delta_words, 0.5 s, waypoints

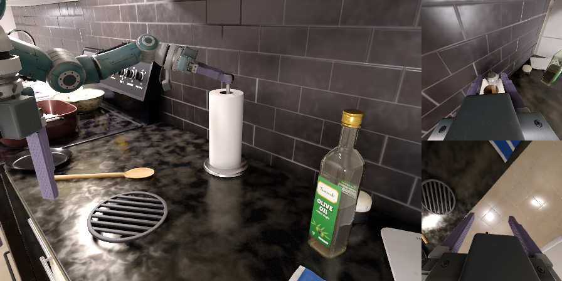R -219 206 274, 0 100 0, -16 0 -99, 80. L 44 155 808, 94 34 1, 0 1 -100, 43. Camera 436, 0 39 92, 100 0 0

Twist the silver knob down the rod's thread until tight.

R right 0 L right 1 up 1 near 3 ccw 32
